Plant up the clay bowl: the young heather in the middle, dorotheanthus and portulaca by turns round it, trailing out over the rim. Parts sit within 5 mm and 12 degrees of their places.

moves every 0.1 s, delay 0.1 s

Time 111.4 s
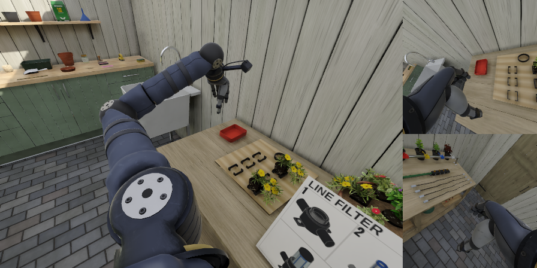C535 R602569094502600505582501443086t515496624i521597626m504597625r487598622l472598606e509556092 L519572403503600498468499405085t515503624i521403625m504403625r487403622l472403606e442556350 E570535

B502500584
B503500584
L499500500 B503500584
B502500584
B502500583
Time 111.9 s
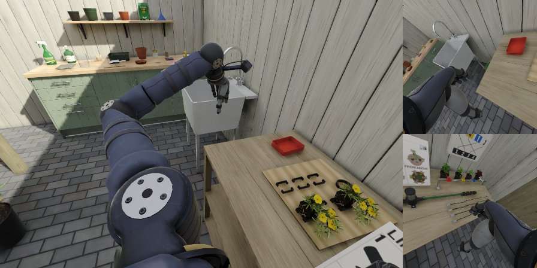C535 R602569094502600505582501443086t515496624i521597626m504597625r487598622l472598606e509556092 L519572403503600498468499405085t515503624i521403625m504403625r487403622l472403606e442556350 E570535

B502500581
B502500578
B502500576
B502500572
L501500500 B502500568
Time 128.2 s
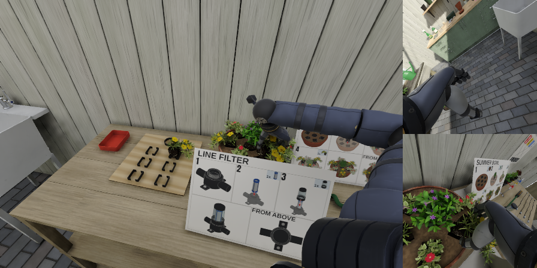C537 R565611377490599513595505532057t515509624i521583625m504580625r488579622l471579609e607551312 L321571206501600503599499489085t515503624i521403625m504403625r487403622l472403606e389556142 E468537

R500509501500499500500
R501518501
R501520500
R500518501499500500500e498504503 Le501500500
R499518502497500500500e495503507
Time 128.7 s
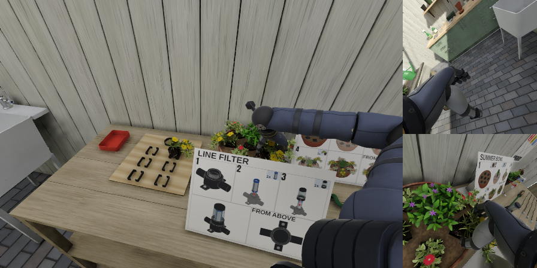C537 R565618377490599513594505533057t515509624i521583625m504580625r488579622l471579609e607551313 L321571206501600503599499489085t515503624i521403625m504403625r487403622l472403606e389555142 E468537

R499519504495500499500e492501511
R498518504495500498500e489499513
R499517503495500498500e490502512 Le501502501
R499513502496500499500
R500508501497500499500
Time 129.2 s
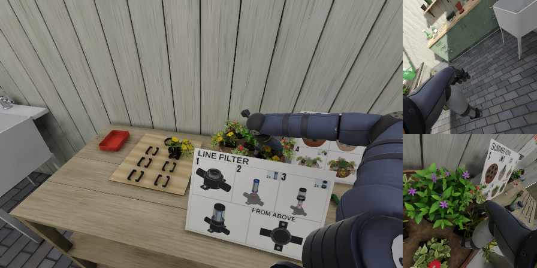C537 R564628379492600504595506532057t515509624i521583625m504580625r488579622l471579609e602552318 L321571206501600503599500489085t515503624i521403625m504403625r487403622l472403606e389555142 E468537

R500503501
R500501500
hold
hold
Rt500509500i500496500m500499500r500498500
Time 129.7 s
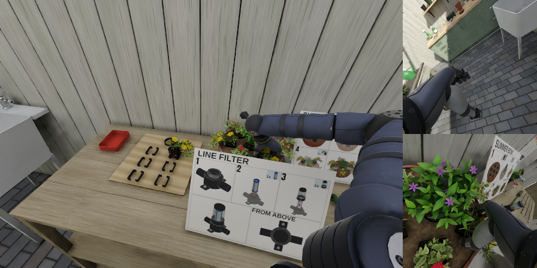C537 R564629379493600502595506532057t515509624i521583625m504579625r488579622l471579609e600553320 L321571206501600503599499489085t515503624i521403625m504403625r487403622l472403606e389556142 E468537

Rt499500500i500500501m500499500r500500501
Rt500499500i500502500m500502500r500502500l500502500
Rt500498500i500502500m500503500r500503500l500503500
Rt501498500i500503500m500505500r500504499l500505500
Rt500494500i500507500m500510500r500512500l500510500
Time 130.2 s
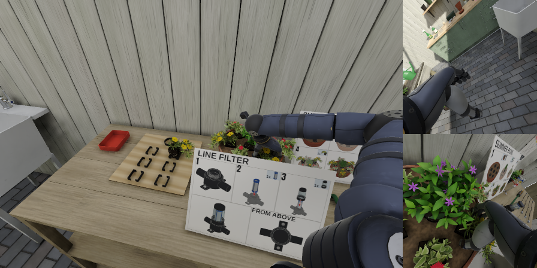C537 R564629379493600502595506532063t515506624i521586625m504582625r488581622l471581609e601553320 L321571206501600503599499489085t515503624i521403625m504403625r487403622l472403606e389556142 E468537

Rt500494500i500507500r500510500l501508499
Rt500497500i500504500
Rt500501500i499500500l501503499
Ri500499500
hold
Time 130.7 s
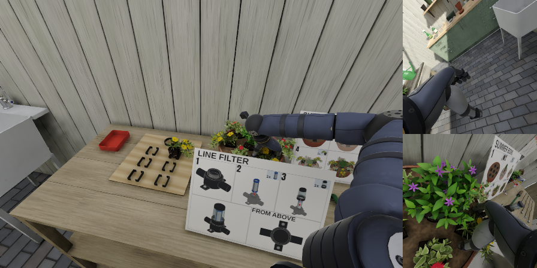C537 R564629379493600502595506532076t515501624i521592625m504591625r487592622l473588609e601553320 L321571206501600503599499489085t515503624i521403625m504403625r487403622l472403606e389556142 E468537

hold
R500494500t500497500i500503500m500504500r500504500l500504498
R500486500t500494500i500506500m500507500r500506500l500505498
R500477499t500495500i500505500
R501470499
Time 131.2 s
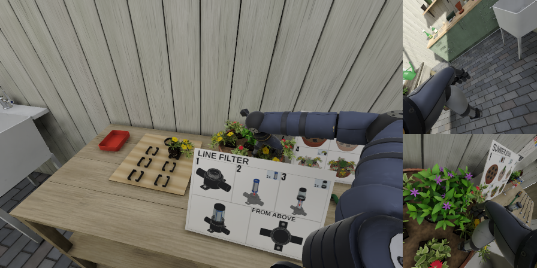C537 R564625379493600502595506532084t515498624i521596625m504596625r487596622l472595607e601552319 L321571206501600503599499489085t515503624i521403625m504403625r487403622l472403606e389556142 E468537

R501466499
R502463499t500501500i500499500m500499500r500498500l500498501
R512462501t500506501i500496501m500497501
R523461503t500503500i500497500
R528460504t500506501i500496501
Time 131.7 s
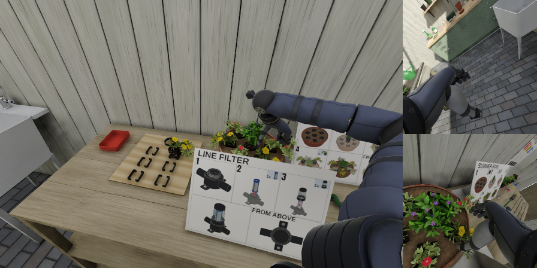C537 R568605379493600503595506532081t515499625i521595626m504596625r487596622l472596607e605551315 L321571206501600503599499489085t515503624i521403625m504403625r487403622l472403606e389556142 E468537

R526459504t500499500i500501500
R513456503500497500500i500501500
R497453503500493499500
R479456506500490499500
R466464509500489499500e482480518
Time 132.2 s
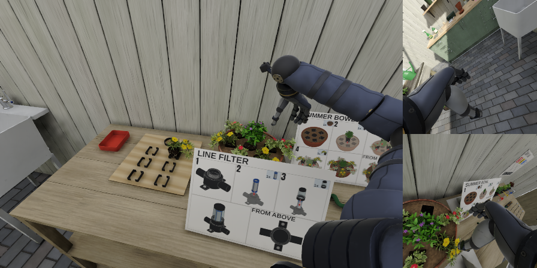C537 R574581381493600502592506538080t515500625i521594626m504595626r487596622l472596607e608551312 L321571206501600503599500489085t515503624i521403625m504403625r487403622l472403606e388556143 E468537

R457480511500488499500
R452493513500487499500
R451506513500487499500
R455510512501489500500
R472508507500493500500 L500500500
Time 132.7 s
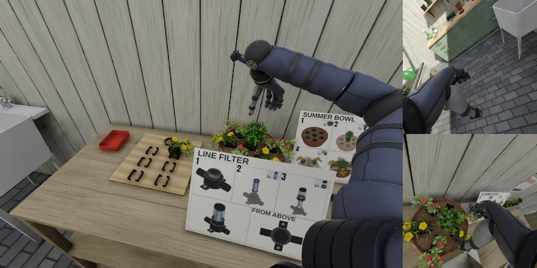C537 R550576387495600500581504559080t515499625i521594626m504595626r487596622l472596607e596542322 L321571206501600503599499489085t515503624i521403625m504403625r487403622l472403606e389556142 E468537

R490503502
hold
hold
hold
hold
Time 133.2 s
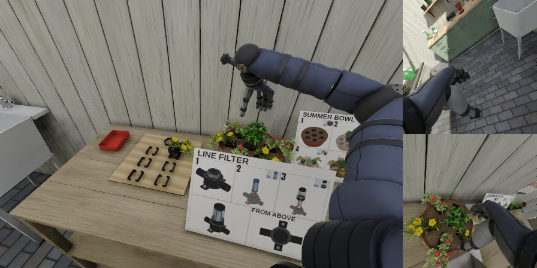C537 R545577388495600500578504562080t515499625i521594626m504595626r487596622l472596607e592541325 L321571206501600503599499489085t515503624i521403625m504403625r487403622l472403606e388556143 E468537

R496501502500499500500
R489506506500497500500e493495504
R479512511499494500500e485493509
R467518515499491500500e476492514
R456526519499488499500e468491517
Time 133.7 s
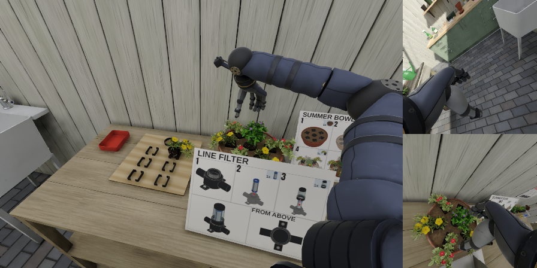C537 R538581392495600499574505567080t515499625i521594626m504595626r487596622l472596607e589539327 L321571206501600503599500489085t515503624i521403625m504403625r487403622l472403606e388556143 E468537

R449531521499486499500e462492518
R444535520499485499500e454494519
R440539518500485500500e450495517
R439540515501484500500e447499515
R440538513502483500500e447500511
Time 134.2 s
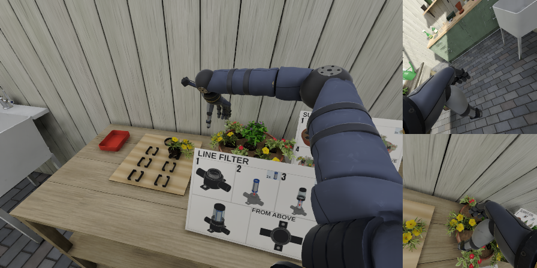C537 R513597401497600496556505582080t515499625i521594626m504595626r487596622l472596607e566535337 L321571206501600503599500489085t515503624i521403625m504403625r487403622l472403606e389556142 E468537

R442536510503484501500e449502507
R446531506503485501500e453503503
R453526503503486501500e460506501
R462520502503489501500e467505499
R473514501503492502500e478504499
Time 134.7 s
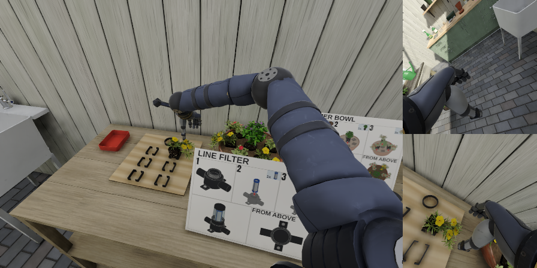C537 R483615406498600498530502595080t515499625i521594626m504595626r487596622l472596607e540537340 L321571206501600503599499489085t515503624i521403625m504403625r487403622l472403606e389556142 E468537

R484507500502495501500e487502499
R494503500
hold
hold
hold
R487511504500498501500e491519503
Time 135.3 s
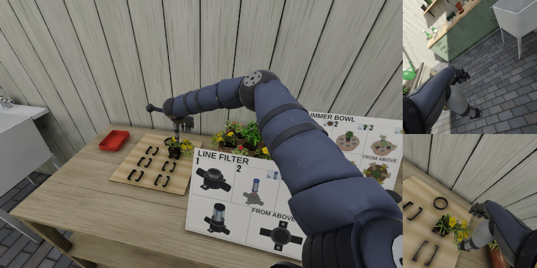C537 R475619406497600501522500597080t515499625i521594626m504595626r487596622l472596607e532538340 L321571206501600503599499489085t515503624i521403625m504403625r487403622l472403606e389556143 E468537

R475524508500497501500e483537502
R476532507e480542500
R482532505500499500500e482536498
R490530503
R496526501t500502500i500497500m500497500r500497500l500498501 L501499500
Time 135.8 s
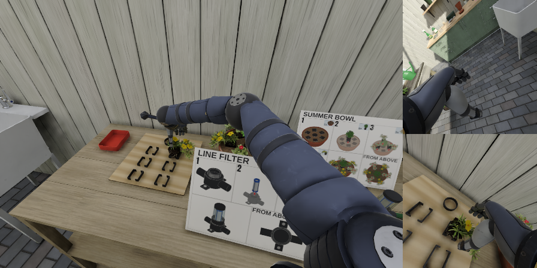C537 R465630408497600500519501598080t515499625i521594626m504595626r487596622l472596607e525553340 L321570206501600503599499489085t515503624i521403625m504403625r487403622l472403606e389555142 E468537

R498521500i500499500m500499500
R498516500t500508501i500497501m500498500 L500500499
R498509500t500499500i499500500 L500500499
R500503500t500505500i500497500m500498500
Rt500511500i500494500m500496500
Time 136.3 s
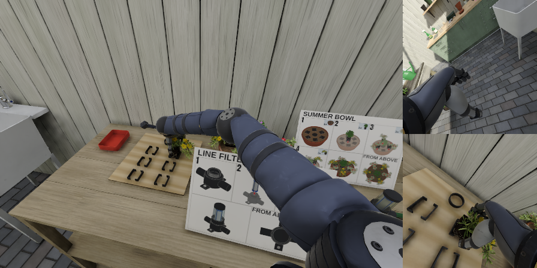C537 R463640409496600500519500598073t515504625i521592626m504592626r487593622l472594608e520561338 L321570206501600503599499489085t515503624i521403625m504403625r487403622l472403606e389555143 E468537

Rt501515500i500492500m500496499r500495500l500496501
Rt501513499i500493500m500496499r500494500l500495502
Rt501513499i500491500m500495500r500493500l500494501
Rt501514499i500490500m500495500r500494500l500495500
Rt501515499i500489500m500494500r500494500l500495500
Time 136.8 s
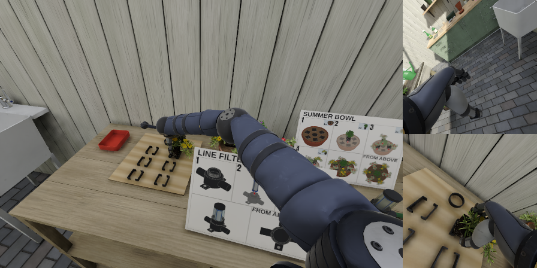C537 R464641409496600500519500598063t515510625i521588626m504587625r488588622l472590609e520561338 L321570206501600503599499489085t515503624i521403625m504403625r487403622l472403606e388555143 E468537

hold
Rl501498500
R500499500
R500494500
R500487500
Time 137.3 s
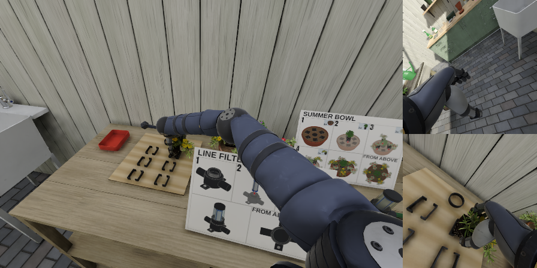C537 R464640409496600500519500598058t515510625i522586625m504581625r488581622l472584609e520561338 L321570206501600503599499489085t515503624i521403625m504403625r487403622l472403606e388555143 E468537

R501478500
R500470500
R500463500e507477502
R500460500e506473501
R500459499
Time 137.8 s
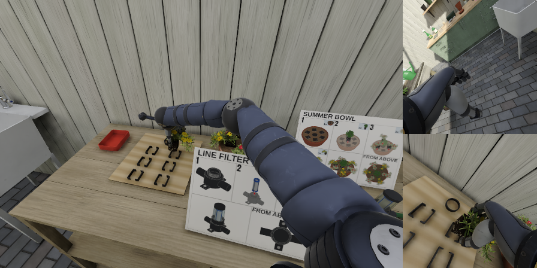C537 R464630409496600501519500598058t515510625i522586625m504581625r488581622l473584609e524553340 L321570206501600503599499489085t515503624i521403625m504403625r487403622l472403606e389555143 E468537

R500463499
R500477500
hold
R500500500
hold
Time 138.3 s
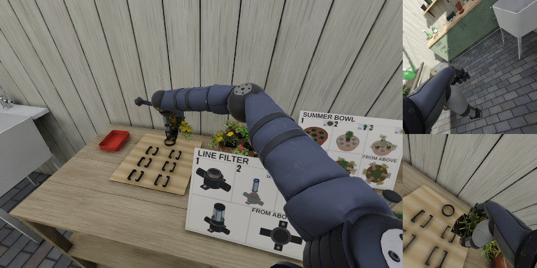C537 R464614409496600501519500598058t515510625i522586625m504581625r488581622l473584609e526546340 L321571206501600503599499489085t515503624i521403625m504403625r487403622l472403606e389556143 E468537

R501497500
R505485499500499500500
R511471499500497500500
R519460500500495500500
R526456501500494500500e532476500
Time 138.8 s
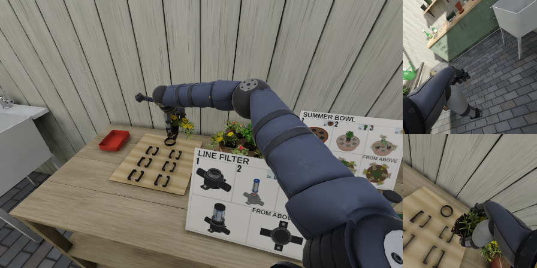C537 R466608409496600500517500598058t515510625i522586625m504581625r488581622l473584609e530542340 L321571206501600503599499489085t515503624i521403625m504403625r487403622l472403606e389556142 E468537

R532457502500494499500e535475497
R536460502499494499500e538479495
R539464503499493500500
R541466504499492500500
R544469504499492499500
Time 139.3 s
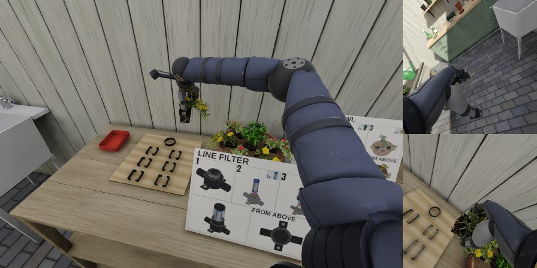C537 R483586410497600500506500600058t515510625i522586625m504581625r488581622l473584609e550531339 L321571206501600503599499489085t515503624i521403625m504403625r487403622l472403606e389556142 E468537

R546471504499492499500
R547475504499492500500e537497489
R548478504499492500500e536500488
R549480505500491499500e533503489
R551483505500491499500e531506489
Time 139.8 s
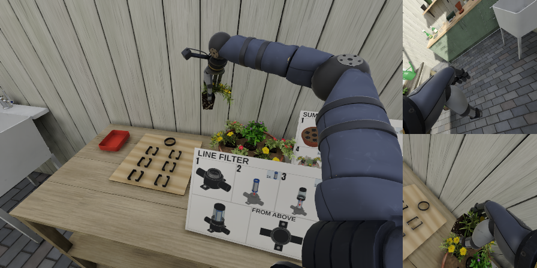C537 R508571412498600498490502599058t515510625i522586625m504581625r488581622l473584609e571529333 L321571206501600503599499489085t515503624i521403625m504403625r487403622l472403606e389556142 E468537

R551487505499491500500e528506488
R552491505499490500500 L500500500
R553496505499490499500
R553502505499490499500
R552509505500489499500
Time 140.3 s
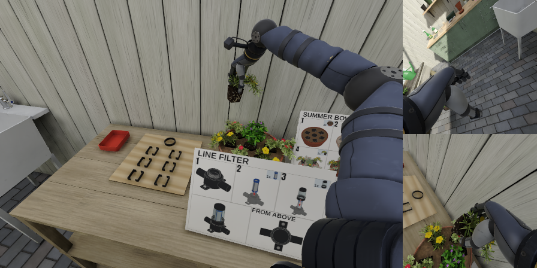C537 R533565415499600497474502597058t515510625i522586625m504581625r488581622l473584609e586534327 L321571206501600503599499489085t515503624i521403625m504403625r487403622l472403606e389556142 E468537

R550516505500489499500
R546525505499488499500
R540532504499488499500
R533539503500488499500t502515498i498491500m501499499l499499500e506511499
R526544503500488499500
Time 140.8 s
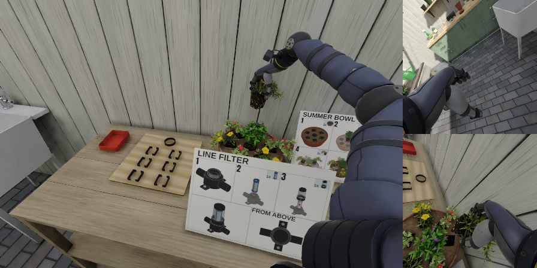C537 R562576418501600495452505588058t515510625i522586625m504581625r488581622l473584609e593542324 L321571206501600503599499489085t515503624i521403625m504403625r487403622l472403606e389556142 E468537

R518547502500487499500
R512548501500487500500
R507543501499488500500
R503536501499489499500
R500529501500491499500
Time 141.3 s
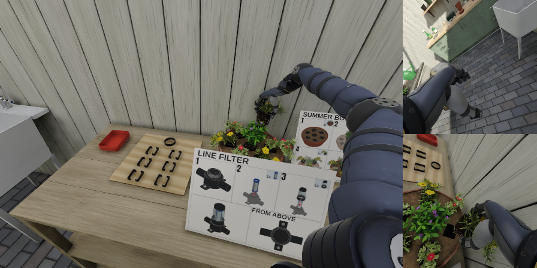C537 R572600419503600495433506574058t516510624i520585625m505581624r488581622l472583609e592549326 L321571206501600503599499489085t515503624i521403625m504403625r487403622l472403606e388556142 E468537

R500523500500493499500
R500512500
hold
R500500500
hold
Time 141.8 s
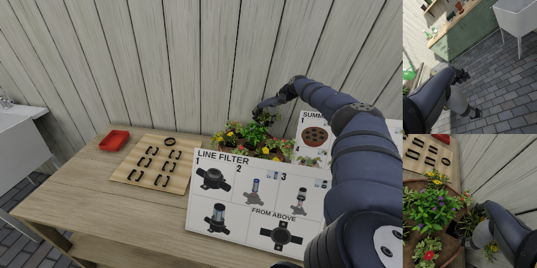C537 R572610419505600495426507567058t516510624i520585625m505581624r488581622l472583609e588553329 L321571206501600503599499489085t515503624i521403625m504403625r487403622l472403606e389555142 E468537

R500500499500500501500
R497503496498499502500t500515499i501492500m499500500l501500500
R496507494496498503500
R497512496
R498515498499499500500
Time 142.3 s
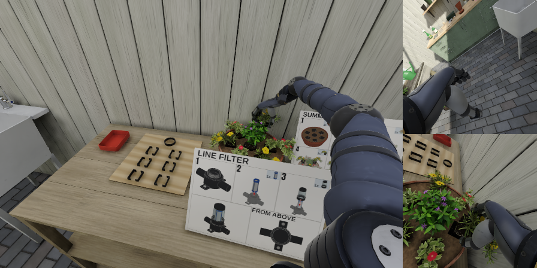C537 R571612417502600492425507566058t515510624i521585625m504581624r488581622l472583609e587554330 L321571206501600503599499489085t515503624i521403625m504403625r487403622l472403606e389556143 E468537

R500509500
R500502500
hold
hold
R501506500
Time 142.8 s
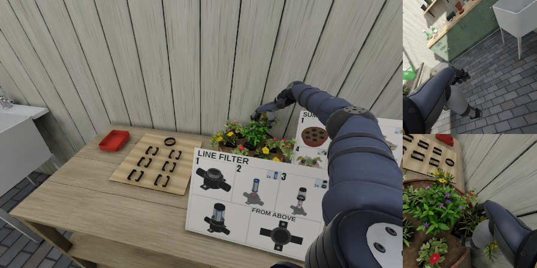C537 R570616417502600491424507565057t515510624i521585625m504581624r488581622l472583609e587556330 L321571206501600503599499489085t515503624i521403625m504403625r487403622l472403606e389555142 E468537

R501513500
R501517501
R501518502e492505503
R501518501
R501515501
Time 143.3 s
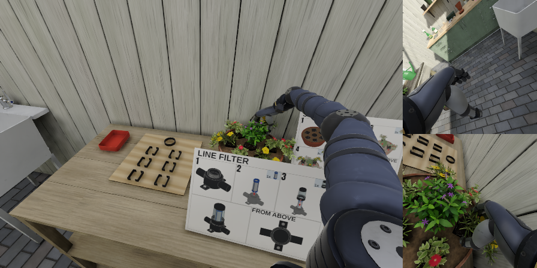C537 R571623417502600491424507565057t515510624i521585625m504581624r488581622l473583609e584559331 L321571206501600503599499489085t515503624i521403625m504403625r487403622l472403606e389555142 E468537

R500513500
R500509500
R501504500
hold
R500500500
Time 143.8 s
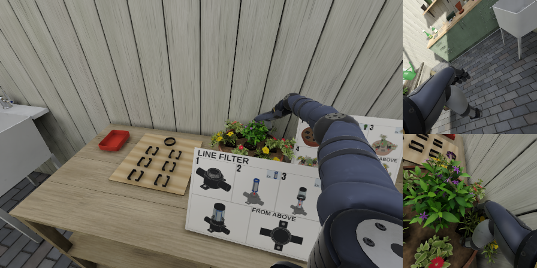C537 R571629417502600491424507565057t515510624i521585625m504581624r488581622l473583609e582562332 L321570206501600503599499489085t515503624i521403625m504403625r487403622l472403606e388555143 E468537

hold
Rt501511499i499494500
Rt500504500i500498500
Rt500499500i500501500m500501500r500501500l500501500
Rt500498500i500502500m500502500r500503500l500503500
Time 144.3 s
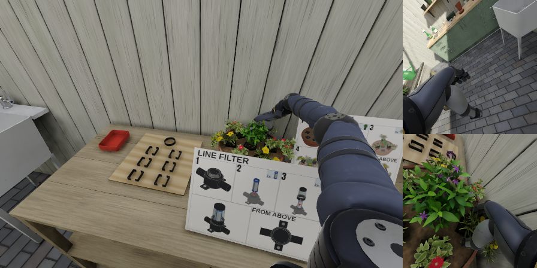C537 R571629418502600491424507565058t515510624i521585625m504581624r488581622l473583609e582562332 L321570206501600503599499489085t515503624i521403625m504403625r487403622l472403606e389555143 E468537

Rt500497500i500503500m500504500r500504500l500503500
Rt500497500i500504500m500505500r500505500l501502500
Rt500494500i500506501m500508501r500509500l501506499
Rr500507500
Rt500497500i500501500
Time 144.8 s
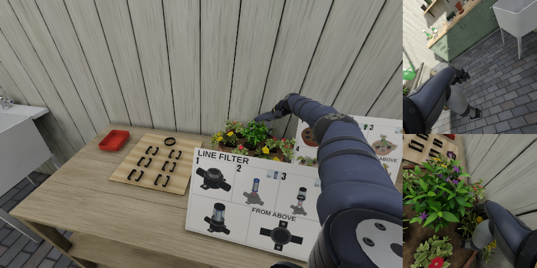C537 R571629418502600491424507565070t515505624i521591625m504587624r487588622l473588609e582562332 L321570206501600503599499489085t515503624i521403625m504403625r487403622l472403606e389555143 E468537

Ri500498500l500501500
Rt500501500
hold
Rl499501500
Rl499502500
hold
R500499500t500496500i500504500m500504500r500504500l500503499
R500493500t500494500i500506500m500507500r500506500l500506497
R501486500
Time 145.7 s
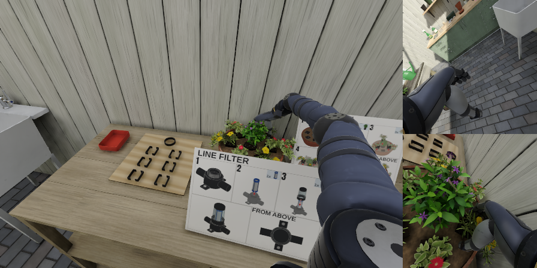C537 R571628418502600491424507565078t515500624i521594626m504593625r487594622l472594608e582562332 L321570206501600503599499489085t515503624i521403625m504403625r487403622l472403606e389555143 E468537

R501477500m500503500
R501470500
R501465501
R501462501500501500500
R502455499500503500500
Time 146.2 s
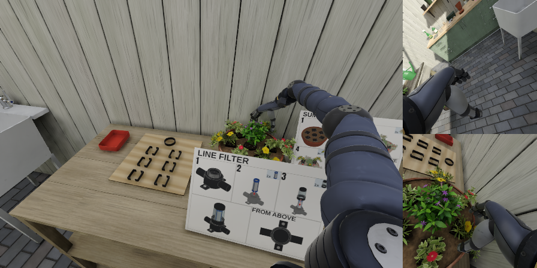C537 R572613418502600491425507565086t514496624i521597625m504597625r487598622l473595607e585556331 L321570206501600503599499489085t515503624i521403625m504403625r487403622l472403606e389555143 E468537

R503449497500505500500e512476492
R506447493500507500500
R510448489500509500500
R516452482500510500500
R521457476500510501500
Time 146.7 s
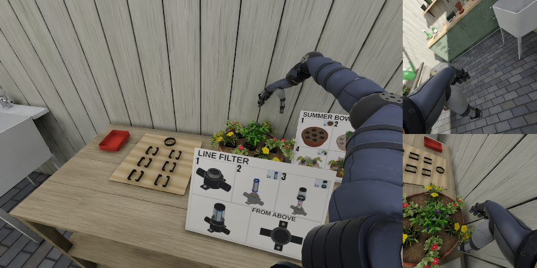C537 R574589415501600492432507573086t514496624i521597625m504597625r487598622l473595607e593545325 L321571206501600503599499489085t515503624i521403625m504403625r487403622l472403606e389556143 E468537

R528468469499510501500
R533479464499510500500
R535490461499510500500
R536497460499510500500
R535500460499509500500
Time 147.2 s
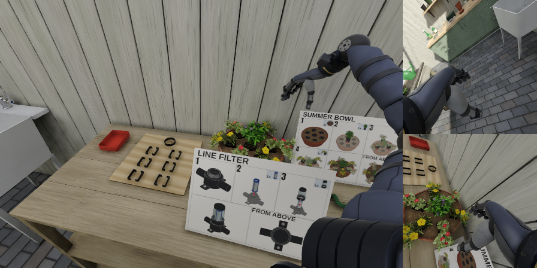C537 R592574396499600492449507586086t515496624i521597625m504597625r487598622l473595607e610551309 L321571206501600503599499489085t515503624i521403625m504403625r487403622l472403606e389555143 E468537

R533500462499507500500
R529500467499505500500e509525479
R523500474499503500500e505520485
R512501486e503508492
R504501496499500499500
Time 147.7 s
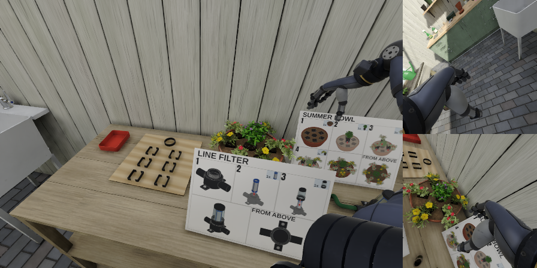C537 R607574379497600492459506591086t515496624i521597625m504597625r487598622l473595607e617565296 L321571206501600503599499489085t515503624i521403625m504403625r487403622l472403606e389555143 E468537

hold
hold
hold
hold
hold
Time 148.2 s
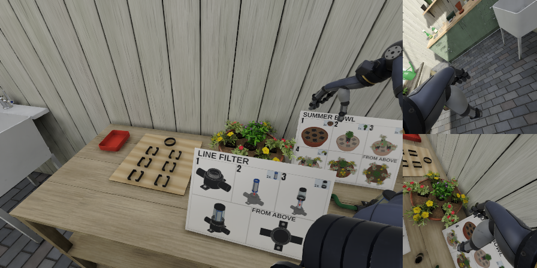C537 R607574378498600491459507591086t515496624i521597625m504597625r487598622l473595607e618565295 L321571206501600503599499489085t515503624i521403625m504403625r487403622l472403606e389556142 E468537

hold
hold
hold
hold
hold
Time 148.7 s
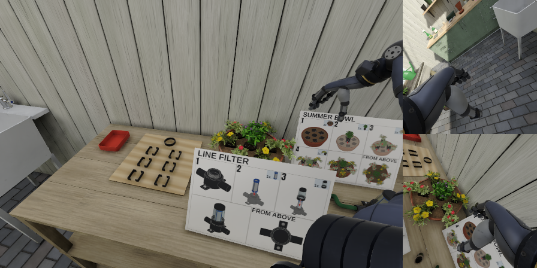C537 R607574378498600491459507591086t515496624i521597625m504597625r487598622l473595607e618565295 L321571206501600503599499489085t515503624i521403625m504403625r487403622l472403606e389556142 E468537

done
